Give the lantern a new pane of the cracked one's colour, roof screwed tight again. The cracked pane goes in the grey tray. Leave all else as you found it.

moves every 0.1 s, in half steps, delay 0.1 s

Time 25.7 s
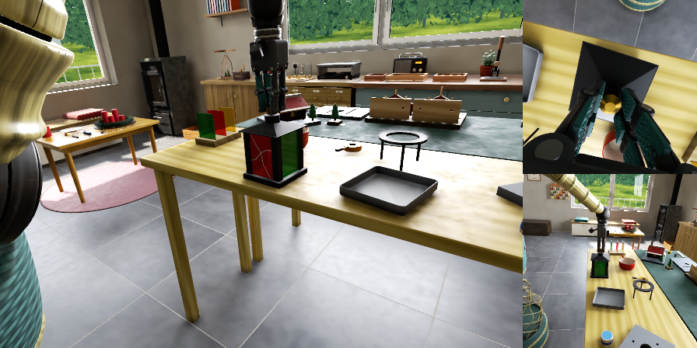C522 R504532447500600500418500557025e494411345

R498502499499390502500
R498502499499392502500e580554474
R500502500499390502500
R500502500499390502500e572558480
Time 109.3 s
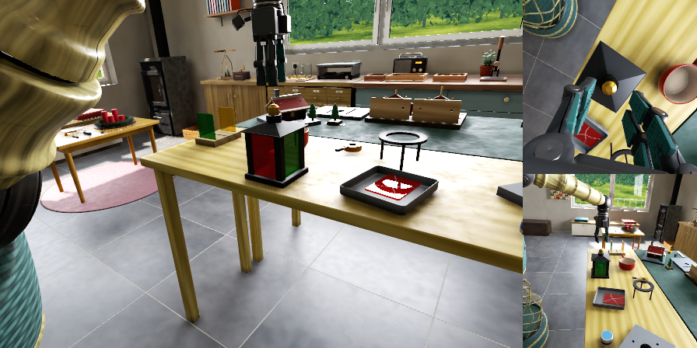C522 R505514447500600500536500593049e522429330

hold
hold
R500500500
hold
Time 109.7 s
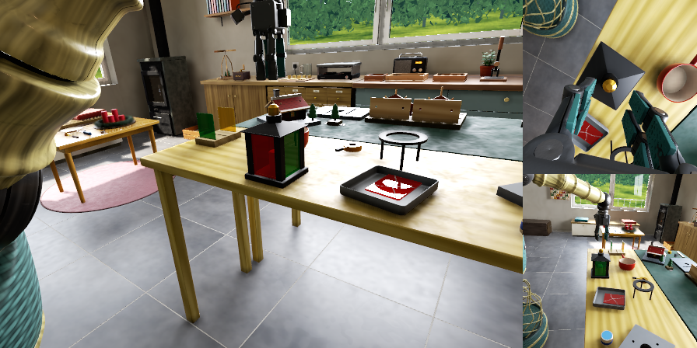C522 R505512447500600500536500593049e522429330

hold
hold
hold
hold
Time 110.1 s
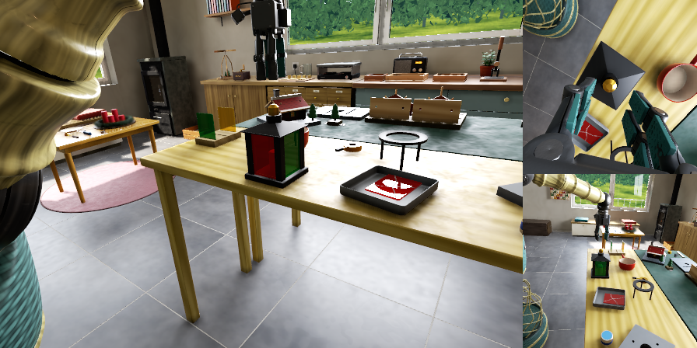C522 R505512447500600500536500593049e522429330

hold
hold
hold
hold
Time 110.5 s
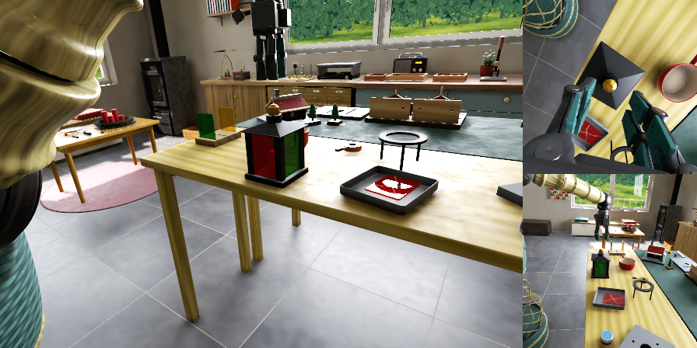C522 R505512447500600500536500593049e522429330

done
